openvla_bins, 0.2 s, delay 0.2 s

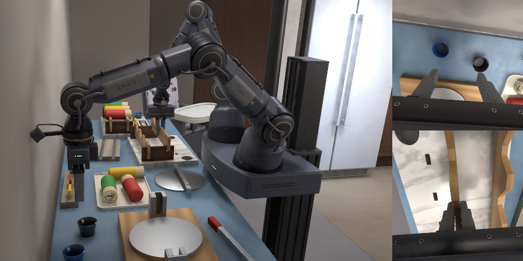R -157 9 1660, -6 96 29, -95 4 -31, 10. L -283 142 925, -6 96 29, -31 -29 90, 69. Base. Camera 590, 6 -96 -29

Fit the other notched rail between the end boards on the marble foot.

128 131 129 128 128 128 0 128 128 128 128 128 128 160 128 128 128
